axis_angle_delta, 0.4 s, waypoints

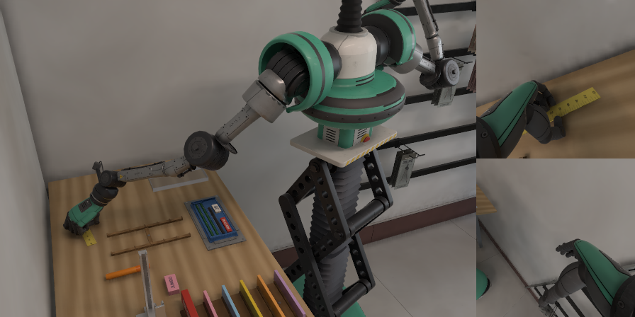R 174 -410 487, 0 0 -100, 100 0 0, 96, tips 15 -12 123, 21 106 124, 4 106 125, -13 107 122, -28 104 102. L 466 638 -4, 23 -4 -97, -19 -98 0, 14, tips 17 -25 107, 18 -64 108, 7 -44 74, -10 -40 66, -22 -39 59. Base. Camera -685 1042 901, 63 -59 -50, -68 -73 1

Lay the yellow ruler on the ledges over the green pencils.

right position: 0.0 0.0 0.0; thumb: 0.0 0.0 0.0
left position: 0.0 0.0 -0.1; gripper: 0.0; thumb: 0.0 -0.4 -0.1; index: 0.1 0.4 -0.2; middle: 0.0 0.0 -0.3; ring: 0.0 0.0 -0.3; little: 0.1 0.0 -0.3
base: 0.0 0.0 0.0
